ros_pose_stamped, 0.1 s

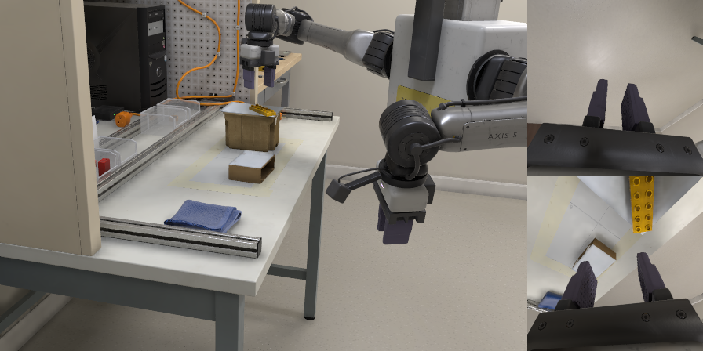R 360 -354 215, 0 0 -100, -99 -17 0, 54. L 483 428 139, -13 -21 -97, -32 -92 24, 22. Base. Camera 1016 1078 521, -40 -85 -34, -91 42 3
right_pose: {position: {x: 0.3603, y: -0.3541, z: 0.2147}, orientation: {x: 0.764, y: -0.645, z: 0.001, w: 0.001}}
right_gripper: {position: 0.0539}
left_pose: {position: {x: 0.4827, y: 0.4282, z: 0.1393}, orientation: {x: 0.978, y: -0.167, z: -0.047, w: 0.116}}
left_gripper: {position: 0.0217}
base: {forward: 0.0000, left: 0.0000, turn_left: 0.000}

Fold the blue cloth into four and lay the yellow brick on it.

right_pose: {position: {x: 0.3620, y: -0.3574, z: 0.2161}, orientation: {x: 0.764, y: -0.645, z: 0.002, w: 0.001}}
left_pose: {position: {x: 0.4846, y: 0.4247, z: 0.1388}, orientation: {x: 0.978, y: -0.167, z: -0.047, w: 0.116}}
base: {forward: 0.0014, left: -0.0012, turn_left: -0.001}
